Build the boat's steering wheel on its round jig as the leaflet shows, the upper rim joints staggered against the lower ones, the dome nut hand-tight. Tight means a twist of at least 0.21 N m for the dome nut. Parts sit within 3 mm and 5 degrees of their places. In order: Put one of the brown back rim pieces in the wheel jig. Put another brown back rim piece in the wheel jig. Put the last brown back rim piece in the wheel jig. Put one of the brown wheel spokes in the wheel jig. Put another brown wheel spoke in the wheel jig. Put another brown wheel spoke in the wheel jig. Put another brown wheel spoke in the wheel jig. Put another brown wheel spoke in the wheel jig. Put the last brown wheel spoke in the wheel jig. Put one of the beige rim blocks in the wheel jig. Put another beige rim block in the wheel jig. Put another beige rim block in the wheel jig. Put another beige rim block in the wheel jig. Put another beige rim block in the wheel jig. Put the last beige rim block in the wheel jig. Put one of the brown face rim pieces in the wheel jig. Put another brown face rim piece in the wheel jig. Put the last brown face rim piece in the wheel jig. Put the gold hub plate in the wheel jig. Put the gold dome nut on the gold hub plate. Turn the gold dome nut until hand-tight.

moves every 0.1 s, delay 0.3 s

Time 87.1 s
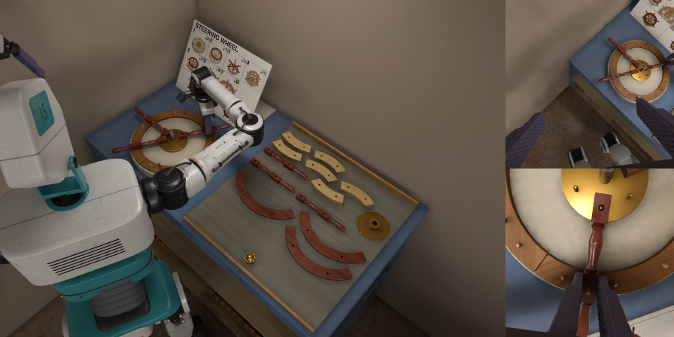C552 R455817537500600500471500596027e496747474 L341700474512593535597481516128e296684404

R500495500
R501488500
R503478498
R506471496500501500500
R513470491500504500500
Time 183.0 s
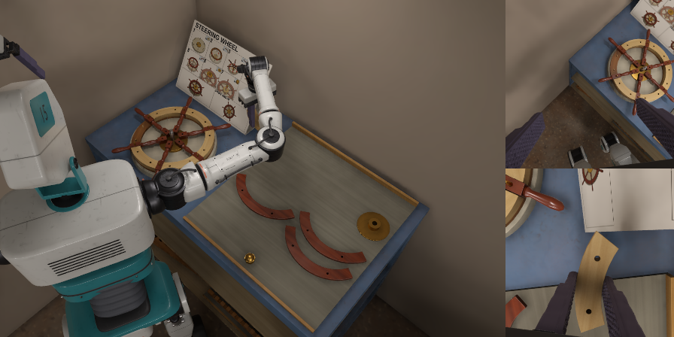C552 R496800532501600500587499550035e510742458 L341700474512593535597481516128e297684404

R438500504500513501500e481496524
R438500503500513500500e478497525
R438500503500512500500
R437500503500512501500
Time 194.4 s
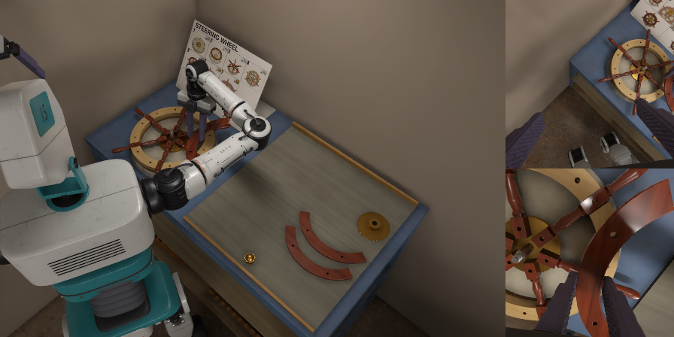C552 R442800519489598481585499448036e494747476 L341700474512593535597481516128e297684404

R462503553502527499500
R466506549502524499500
R473511542502520500500
R480516533502516500500
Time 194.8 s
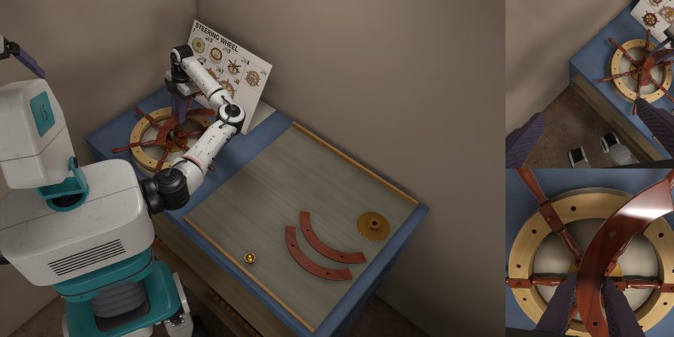C552 R424801542482597487556499417036e472747490 L341700474512593535597481516128e297684404

R489515522502510499500
R495510513502505499500
R499505507
R501501503501501500500
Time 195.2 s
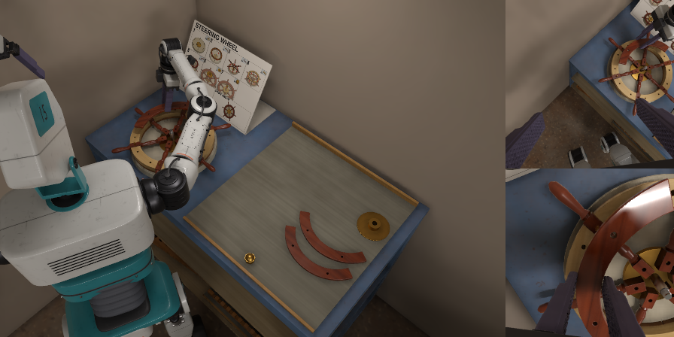C552 R412806558479598492532499405036e454747494 L341700474512593535597481516128e297684404

hold
R501500500
hold
hold
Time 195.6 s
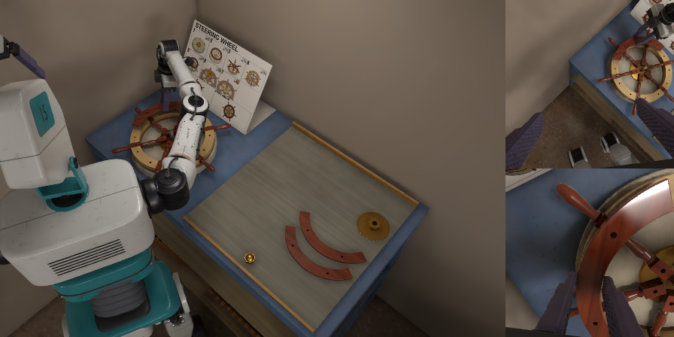C552 R411808560480598494529500404036e453747494 L341700474512593535597481516128e297684404

R500502500
R500504500
R500505501
R500506501
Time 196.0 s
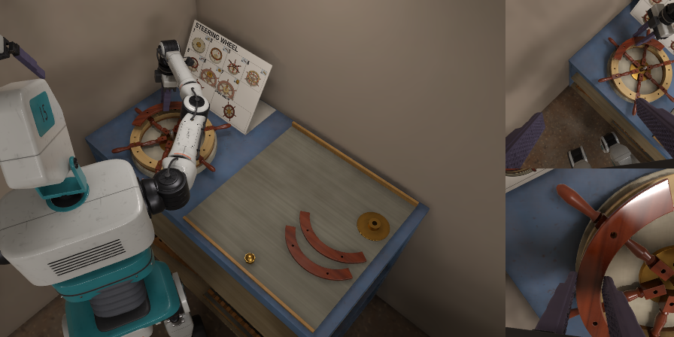C552 R411808560480598494529501404036e453747494 L341700474512593535597481516128e297684404

R500506500
R500506500
R501506501
R500506502
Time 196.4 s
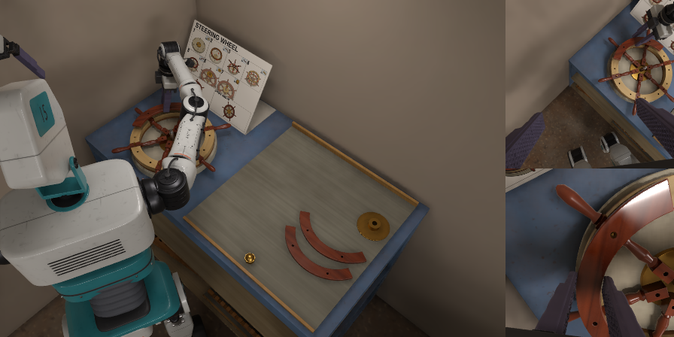C552 R411810560479598494529500404036e452748494 L341700474512593535597481516128e297684404

R500504502
hold
R500501501500501500500
hold
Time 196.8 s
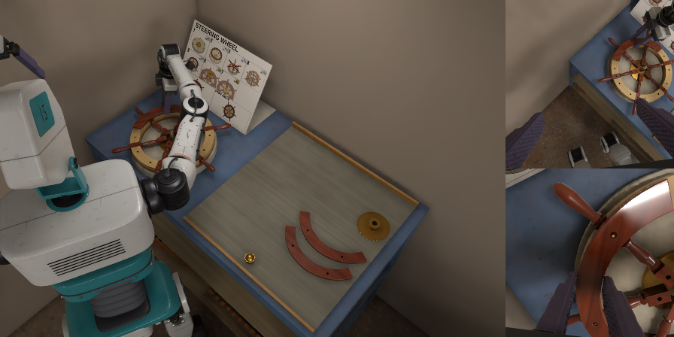C552 R411813560480598494529500404036e451749494 L341700474512593535597481516128e297684404

R500501502500501500514
R501501502500501500510
hold
hold
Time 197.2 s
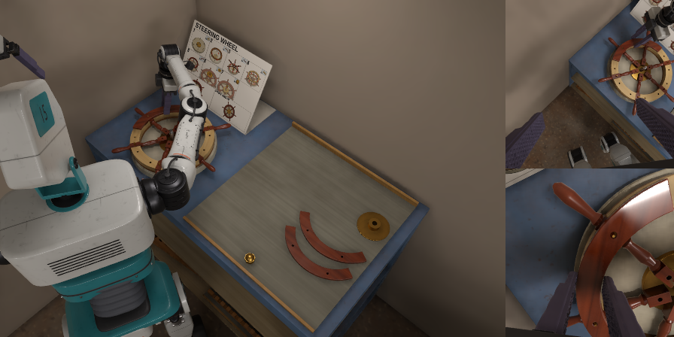C552 R411813560480598493529500404036e451749494 L341700474512593535597481516128e297684404

hold
R500495499
R501490499
R506481496
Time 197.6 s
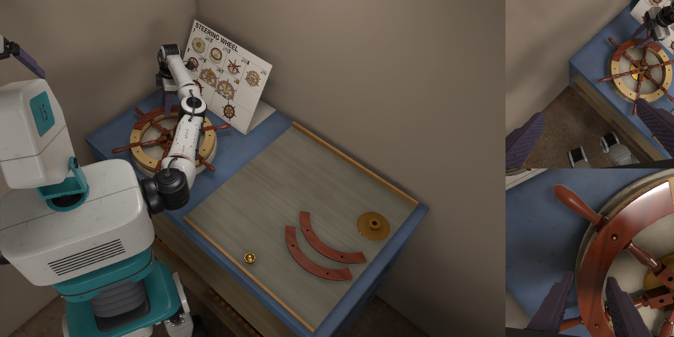C552 R412813561480598494528500404046e451749494 L341700474512593535597481516128e297684404

R514474492500502499500
R525475487501504499500
R535483481501505499500
R545492475500506498500
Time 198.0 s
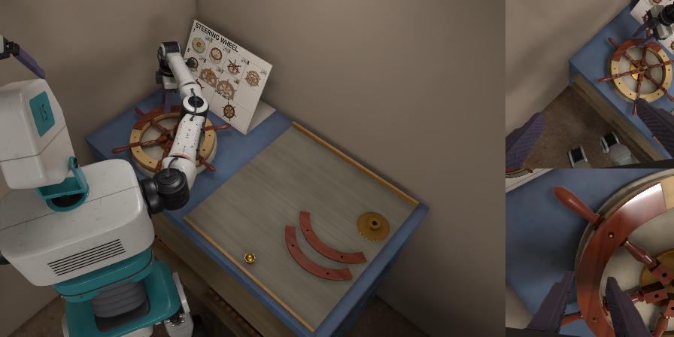C552 R413807559480598494528500404046e457747494 L341700474512593535597481516128e297684404

R553498470499507498500
R556500466499508498500
R557501464499509497500
R557501464499508497500
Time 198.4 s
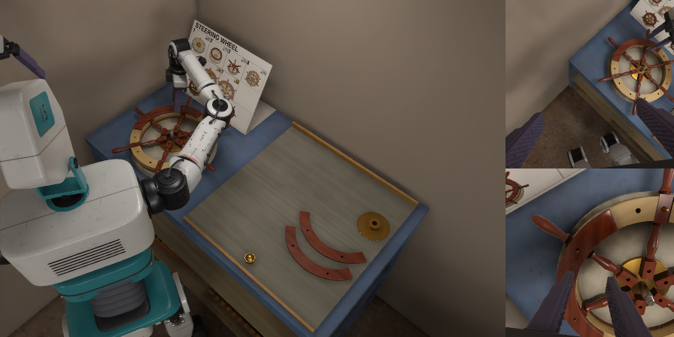C552 R430800551483598498520501402046e481747486 L341700474513593535597481516128e297684404

R557500463499508497500
R557500462499508497500
R556500462499508498500
R555501461499508498500
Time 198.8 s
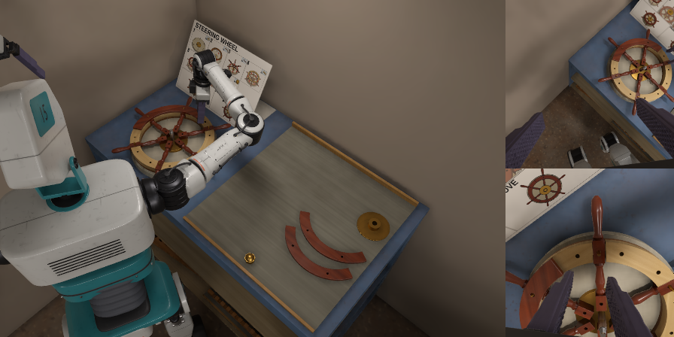C552 R455801535487599500507501400046e503746468 L341700474513593534597481516128e297684404

R555501460499508497500
R555500459498508497500e520492450
R554500460498509497500e515495449
R553500459499509497500e511495449
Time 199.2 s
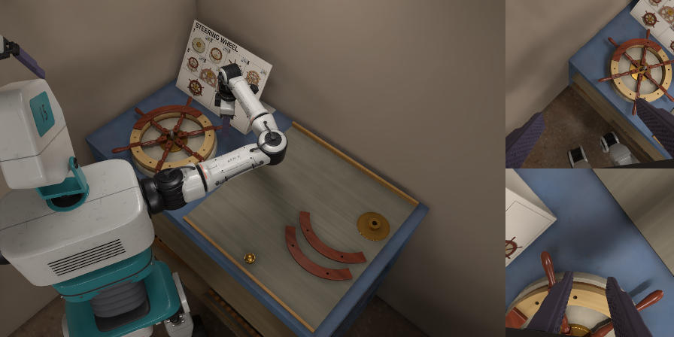C552 R479801518491600502494501400046e516741445 L341700474513593534597481516128e297684404

R553500458499508497500
R550500459499507497500
R547500460498507497500
R541500465498507497500e498497466
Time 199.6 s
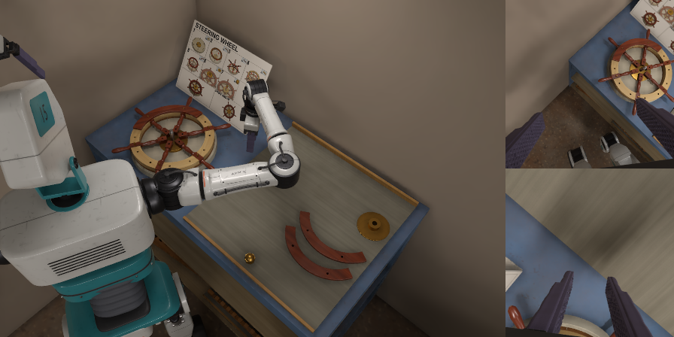C552 R503801500495600502481501402046e521738423 L341700474512593535597481516128e296683404

R533500471499506498500e497498473
R523500480499504498500e498499483
R515500487
R507500494500501499500
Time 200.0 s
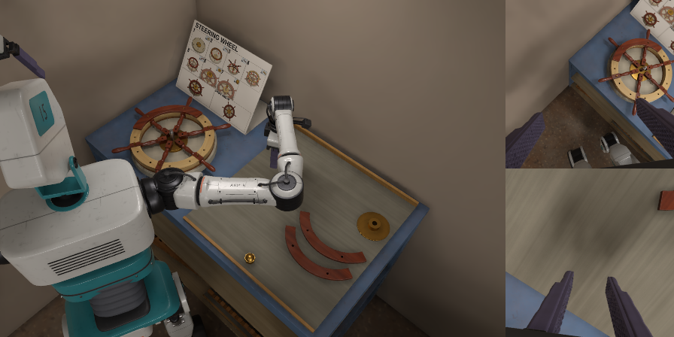C552 R522801484499600501471500404046e521736407 L341700474512593535597481516128e297684404

R502500498
hold
hold
B500500498
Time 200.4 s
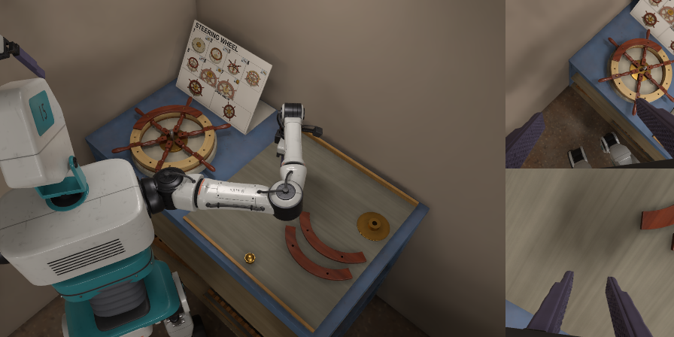C552 R528801479500600500468500405046e520736404 L341700474512593535597481516128e296683404

B500500489
B500500474
R502500499 L501500500 B500500458
L502500500 B500500445
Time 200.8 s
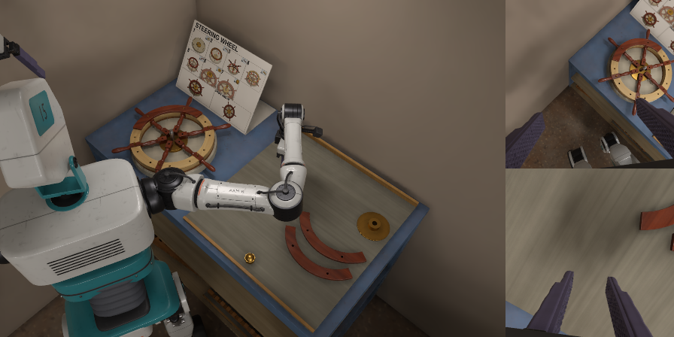C552 R529801477500600500467500406046e520736402 L342700475513593534597481515128e296683405

R501500499 B500500437
B500500433
B500500432
B500500436
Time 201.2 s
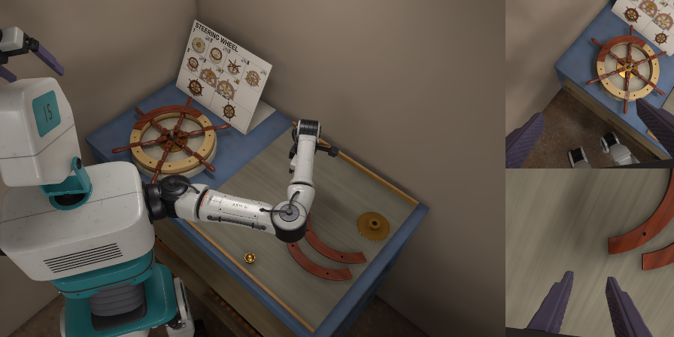C552 R543801454500600500452500412046e522736382 L358700482518593532598481499128e301683420

B500500445
B500500457
B500500472
R499500501 B500500488
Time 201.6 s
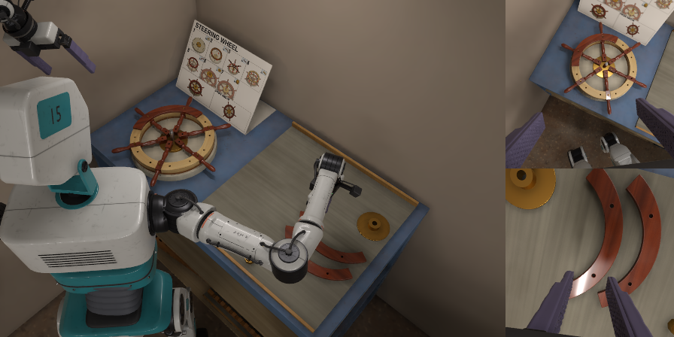C552 R554801424500600500436501423046e519736357 L378700486524593528596481480128e311683437

R499500502 L499500500
hold
hold
L500500500
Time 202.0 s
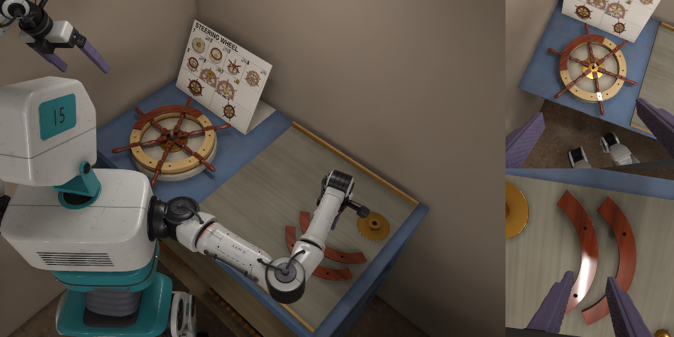C552 R555801416500600500433501426046e518736351 L383700487525593527595481475128e313683441

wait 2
R500503500
R501507500
R501514500
R500519500
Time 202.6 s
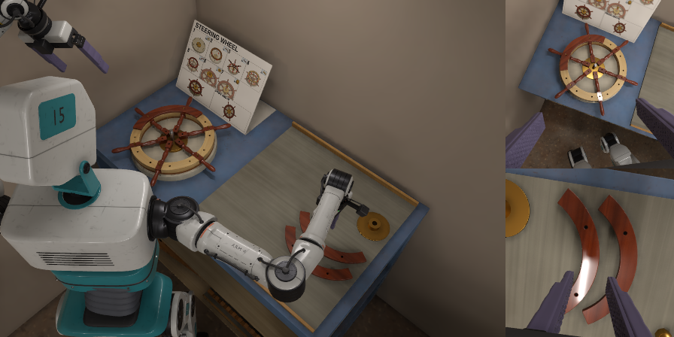C552 R555801416500600500433500426046e518736351 L383700487525593527595481475128e313683441

R500522499
R500521499
R500515500
R500509501
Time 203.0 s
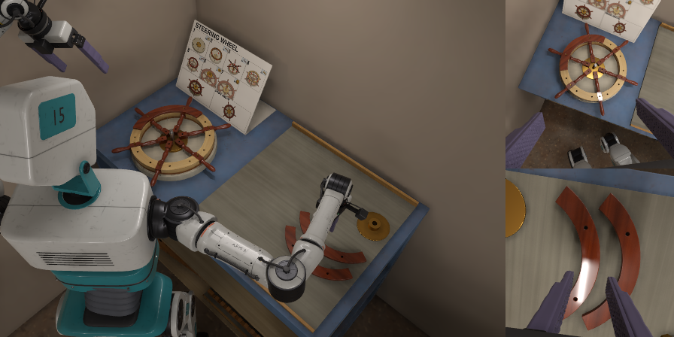C552 R556808416500600500433500426046e518736351 L383700487525593527595481475128e313683441

R500504500
hold
hold
R500500500
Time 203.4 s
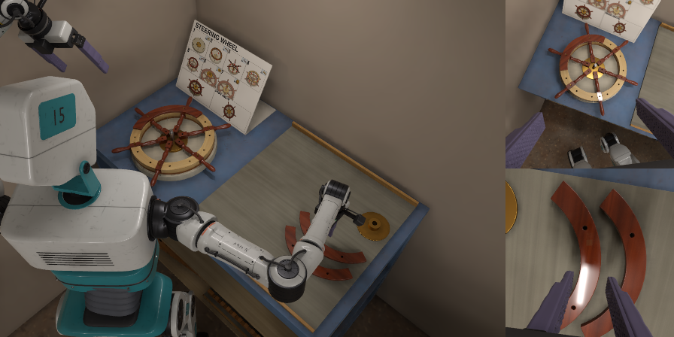C552 R556813416500600500433500426046e519737351 L383700487525593527595481475128e313683441

hold
R500503500e501505501
R501507500
R501514499
R500519499
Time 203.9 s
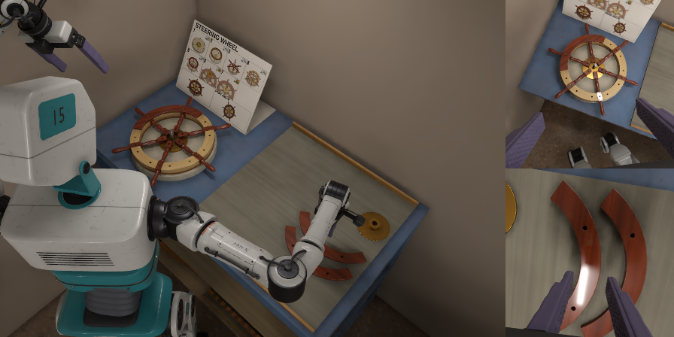C552 R556814416500600500433500426046e519737351 L383700487525593527595481475128e313683441

R500522500
R500521501
R500516500
R500509500
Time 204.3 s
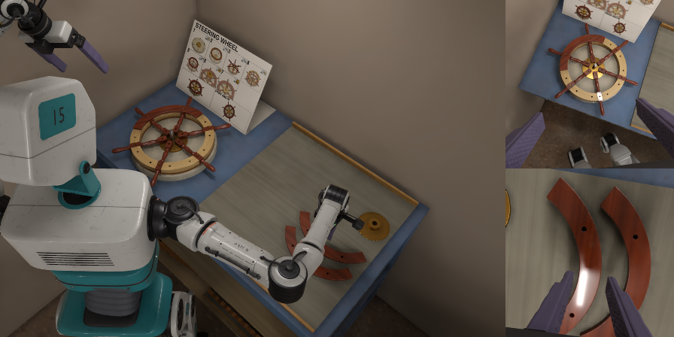C552 R556820416500600500433500426046e519738352 L383700487525593527595481475128e313683441

R500504500
hold
hold
R500500500500500501460
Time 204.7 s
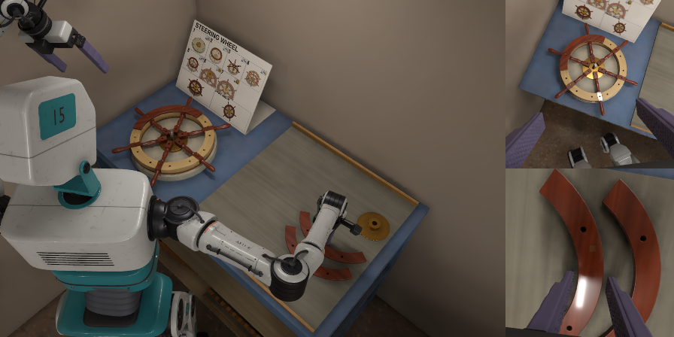C552 R556826416500600500433500426046e520739353 L383700487525593527595481475128e313683441

R500500500500500501460
R500500500500500500460
hold
R500499500500500500462
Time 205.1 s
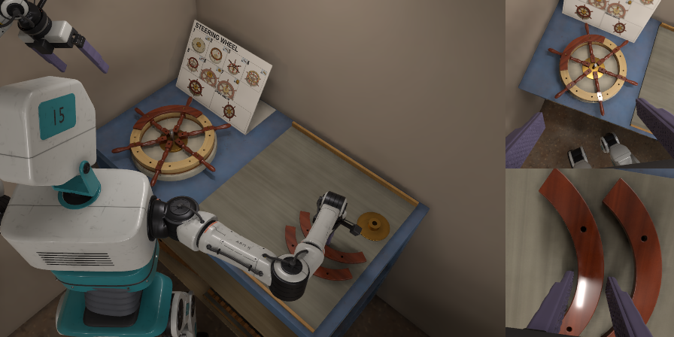C552 R556827416500600500433500426046e520739353 L383700487525593527595481475128e313683441

hold
R500500500
hold
hold
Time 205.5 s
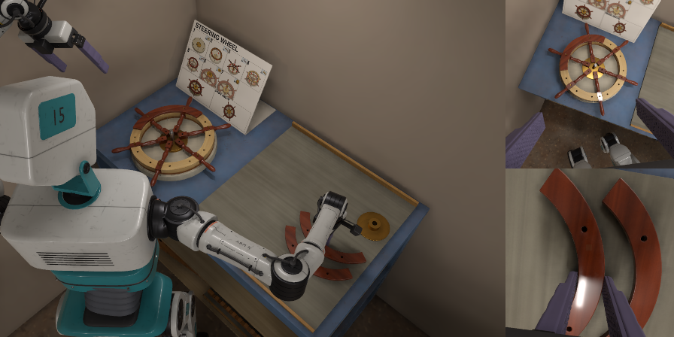C552 R556827416500600500433500426036e520739353 L383700487525593527595481475128e313683441

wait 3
R500494500
R500487501500499500500e498500497
R497477503500498500500e498499497
R494467507500496500500e498498497
R487461516500491500500e502495504
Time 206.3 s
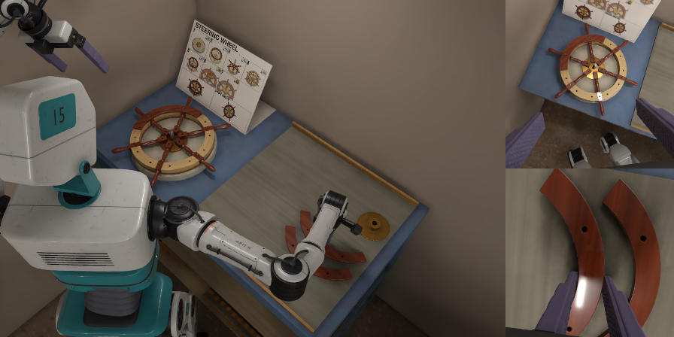C552 R556824416500600500433500426036e520739353 L383700487525593527595481476128e313684441

R480460524500486500500e506496511
R473466534500482500500e510499517
R467476541500478501500e514503525
R462487547500474501500
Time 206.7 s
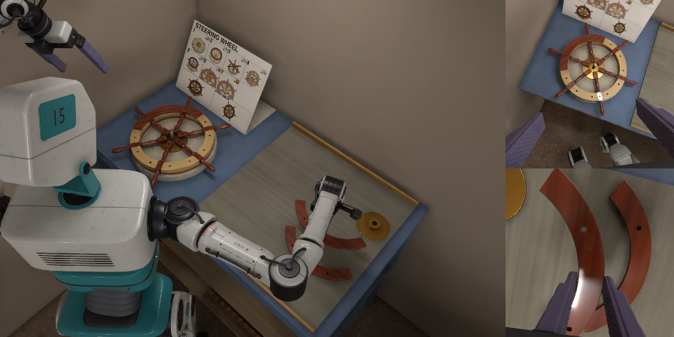C552 R550808423500600500443500418036e520737354 L383700487525593527595481475128e313684441

R459495549500473500500
R458499549500473500500
R457500549500473500500
R457500548501473501500
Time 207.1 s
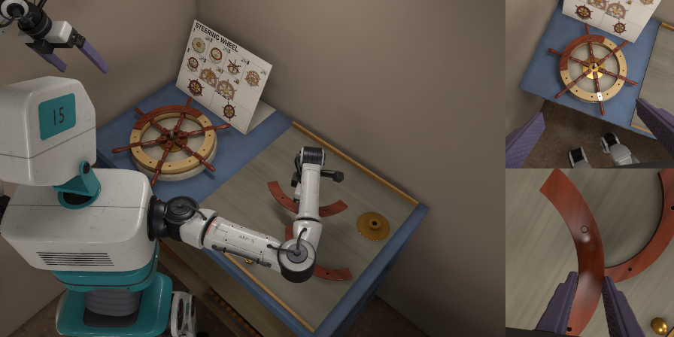C552 R534801442500600500477500403036e527738368 L383700487525593527595481475128e313683441

R457500548501473501500
R456499548501473501500
R455499547501473500500
R455500546501473500500
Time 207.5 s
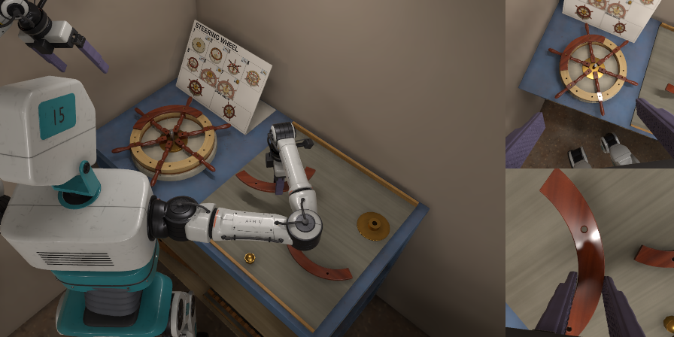C552 R515801464500600500519500402036e531741391 L383700487525593527595481475128e313683441

R454500546501474500500e486506559
R454500546501474500500e481503558
R454500545501473500500e475502557
R453499544501473500500e471502553
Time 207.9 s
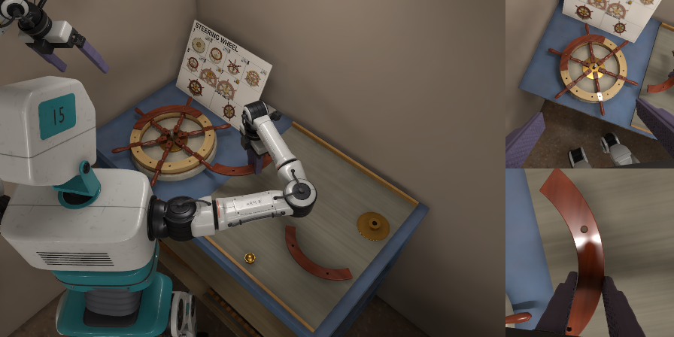C552 R495801484500600499557500418036e528745418 L383700487525593527595481475128e313683441

R453500544501474501500
R455503541501475501500
R459507536501477500500
R467512530502481500500
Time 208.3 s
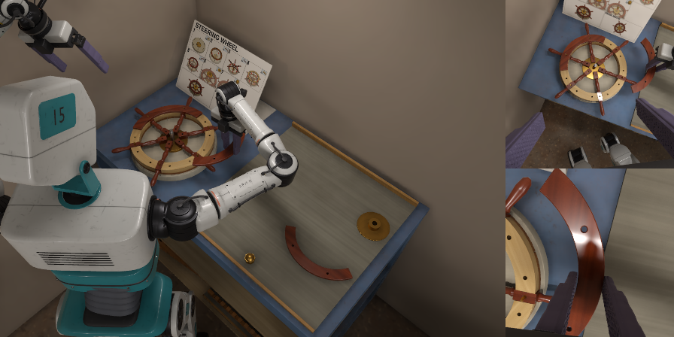C552 R475801504500600499585500447036e515745442 L383700487525593527595481475128e313683441

R475516523502486500500
R485514514501491500500
R492510508501495501500
hold
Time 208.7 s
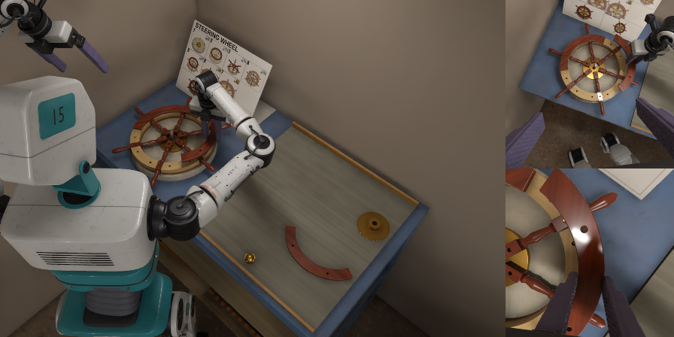C552 R459805517500600500597500474036e501747455 L383700487525593527595481476128e313683441

R500501501500500500500
hold
R500500500
hold
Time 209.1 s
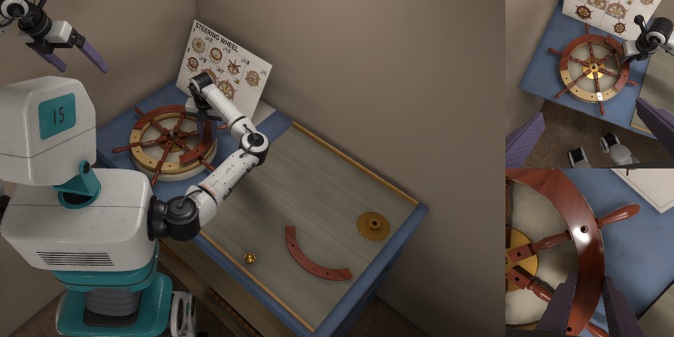C552 R457808519500600500598500479036e499748457 L383700487525593527595481475128e313683441

R499501499
R498501499
R498503499
R499505499500499500500
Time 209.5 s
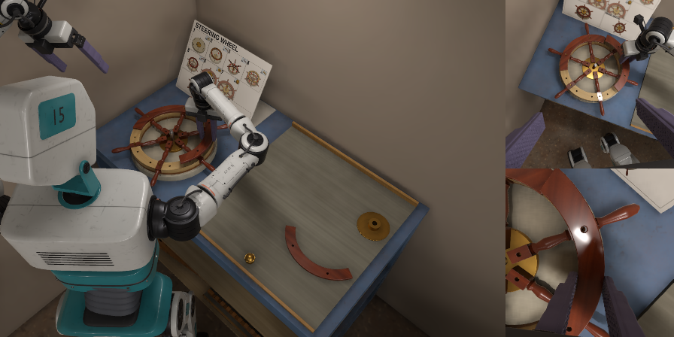C552 R457808519500600500598500479036e499748457 L383700487525593527595481475128e313683441

R500505500
R501505500
R501506500
R501506499
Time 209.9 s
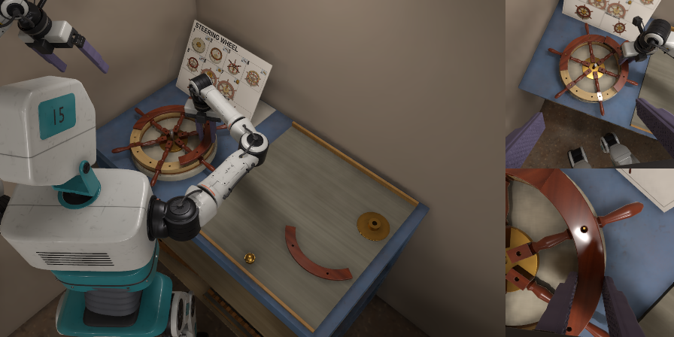C552 R457810519500600500598500479036e499749457 L383700487525593527595481475128e313683441

R501506499
R501505499
R501503499
hold
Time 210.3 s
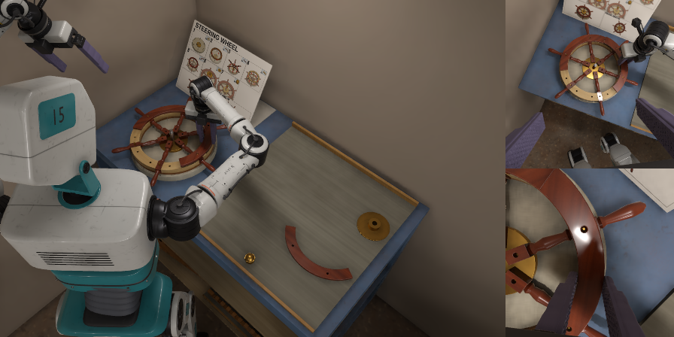C552 R457813519500600500598500479036e499750457 L383700487525593527595481475128e313683441

hold
R501501499499500500514
R501501499499500500510
hold
hold
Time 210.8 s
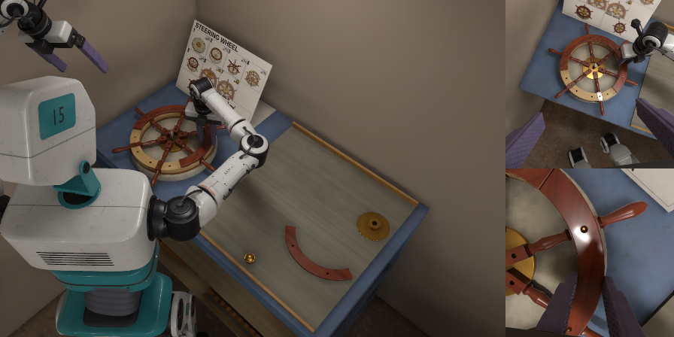C552 R457813519500600500598500479036e499750457 L383700487525593527595481475128e313683441

R500499500
R500494500
R501488499
R506480496500499500500
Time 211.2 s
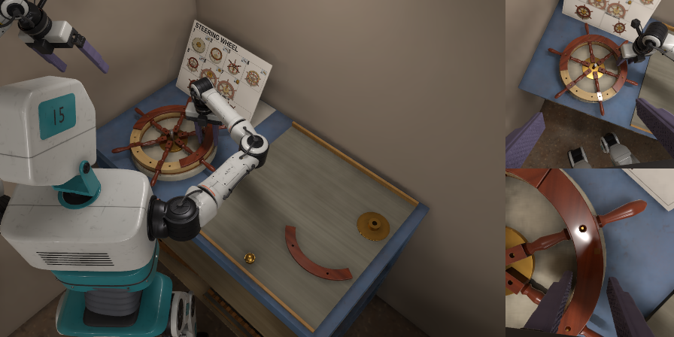C552 R457814519500600499598500479046e499751457 L383700487525593527595481475128e313683441

R512474490500497500500
R520476483499495500500
R528482476498493500500
R536491468498491500500
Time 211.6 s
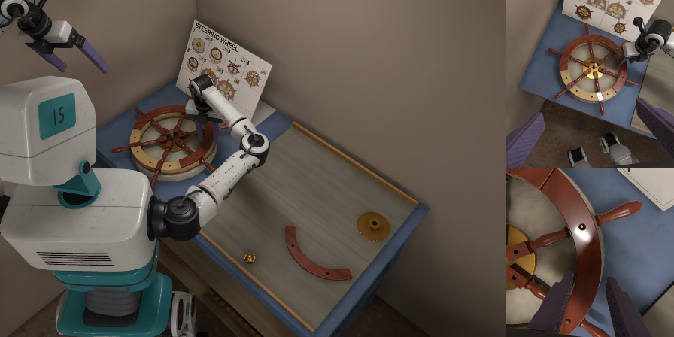C552 R459807517500600500598500481046e502747455 L383700487525593527595481475128e313683441

R541497462497489501500
R544500457497488501500
R544501454497488500500
R543501453497488499500
